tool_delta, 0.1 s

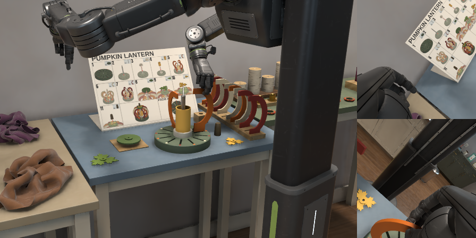R 101 490 1606, -7 100 -3, 39 0 -92, 2, tips 13 31 104, 20 45 105, 6 46 105, -8 36 47, -18 35 43. L -345 361 1476, 0 100 0, 10 0 -100, 45, tips 13 0 104, 13 -79 105, 6 -37 62, -8 -34 55, -18 -32 50. Base. Camera 1472, 0 35 94, 100 -1 0

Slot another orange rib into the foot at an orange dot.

R504500504500500500498t501511495i499494498m499494497r500499501l500500500 L500500500500500500501t500500500i500500500m500500500r500500500l500500499 B500500500
